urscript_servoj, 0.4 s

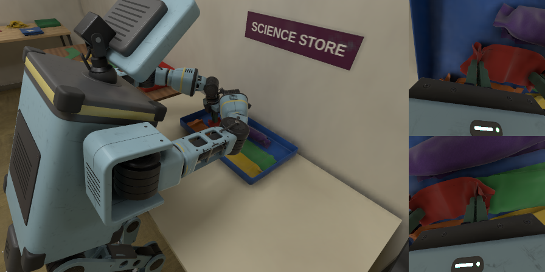R joints 105 2 -83 50 67 -81 52, 653 -31 32, 16 -3 -99, -5 -100 2, 3. L joints 110 15 -94 59 80 -74 43, 662 110 32, 16 -1 -99, -6 -100 0, 4. Torso joints 388. Base. Camera -61 -605 714, 53 58 -62, 75 -66 2
servoj([1.8303, 0.0335, -1.4470, 0.8774, 1.1770, -1.4212, 0.9036]) # right
rq_move(249) # right
servoj([1.9206, 0.2532, -1.6415, 1.0352, 1.3881, -1.2872, 0.7532]) # left
rq_move(246) # left
set_torso([0.388])
set_base([0.000, 0.000, 0.0000])

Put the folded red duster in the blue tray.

servoj([1.8278, 0.0300, -1.4537, 0.8734, 1.1730, -1.4159, 0.9059]) # right
rq_move(248) # right
servoj([1.9162, 0.2527, -1.6430, 1.0348, 1.3861, -1.2829, 0.7546]) # left
